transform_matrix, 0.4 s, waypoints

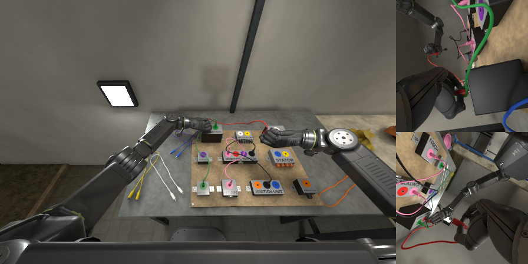R 447 -247 238, 82 50 -29, -52 85 0, 0, tips 15 30 90, 16 48 91, 5 37 53, -9 36 47, -18 35 42. L 615 -62 100, 58 -69 -42, 65 71 -27, 0, tips 8 -32 88, 15 -48 91, 6 -38 53, -9 -36 47, -18 -35 42. Base. Head 0 50. Camera 126 -3 623, 64 0 -77, 0 -100 0
right matrix: -0.242 -0.523 0.817 0.447 -0.152 0.852 0.500 -0.247 -0.958 -0.004 -0.286 0.238; gripper: 0.000; thumb: 0.015 0.030 0.090; index: 0.016 0.048 0.091; middle: 0.005 0.037 0.053; ring: -0.009 0.036 0.047; little: -0.018 0.035 0.042
left matrix: -0.490 0.648 0.583 0.615 0.117 0.712 -0.693 -0.062 -0.864 -0.271 -0.424 0.100; gripper: 0.000; thumb: 0.008 -0.032 0.088; index: 0.015 -0.048 0.091; middle: 0.006 -0.038 0.053; ring: -0.009 -0.036 0.047; little: -0.018 -0.035 0.042
base: 0.000 0.000 0.000
head: 0.001 0.873

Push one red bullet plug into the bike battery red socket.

right matrix: -0.243 -0.523 0.817 0.449 -0.152 0.852 0.500 -0.246 -0.958 -0.003 -0.287 0.237; thumb: 0.016 0.045 0.081; index: 0.018 0.033 0.081; ring: -0.009 0.036 0.046
left matrix: -0.429 0.675 0.600 0.615 0.210 0.721 -0.661 -0.062 -0.878 -0.157 -0.451 0.101; thumb: 0.015 -0.037 0.085; index: 0.017 -0.042 0.087; middle: 0.006 -0.037 0.058; ring: -0.009 -0.035 0.050; little: -0.018 -0.035 0.046
head: -0.002 0.874
